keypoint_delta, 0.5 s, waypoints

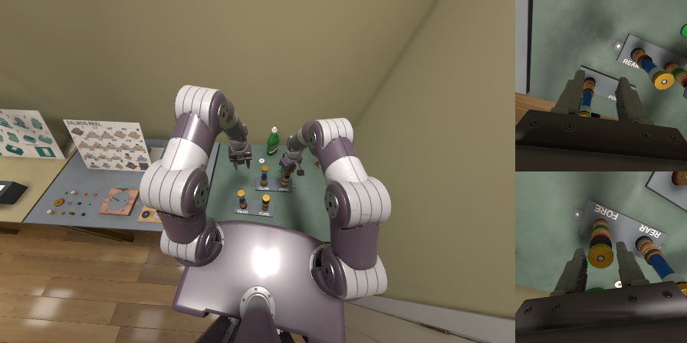R 154 757 454, 0 100 0, -87 0 -49, 43. L -74 685 446, 0 100 0, 99 0 11, 46. Base. Camera 914, 0 86 52, 100 0 0

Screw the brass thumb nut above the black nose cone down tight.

R500501500487500494514500507 L500500500501500500501500500
